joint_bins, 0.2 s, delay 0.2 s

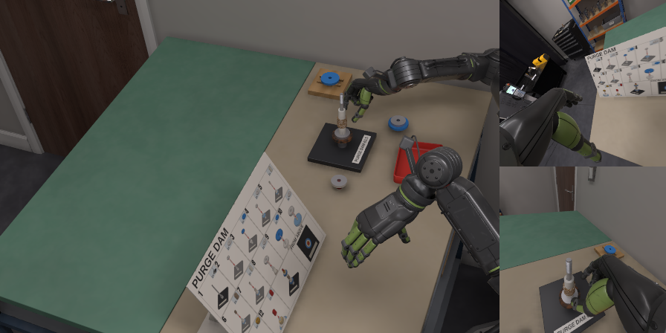R joints 124 111 -109 122 48 -81 100, 368 -566 135, 49 9 -87, 17 -99 -1, 25, tips 15 19 125, 15 74 125, 6 44 74, -10 40 66, -22 39 60. L joints 114 21 -70 80 -105 103 -125, 525 75 364, 0 0 -100, -100 0 0, 96, tips 15 12 123, 21 -106 124, 4 -106 125, -13 -107 122, -28 -104 102. Torso joints 396. Base. Camera 838 887 1459, -8 -71 -70, -97 21 -10

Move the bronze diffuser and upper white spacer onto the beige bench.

129 126 124 127 127 129 131 67 128 128 128 128 128 128 128 128 128 128 128 128 128 128 128 128 128 128 128 128 128 128 255 128 128 128 128 128 128 128 128 128 128 128 128 128 128 128 128 128 128 128
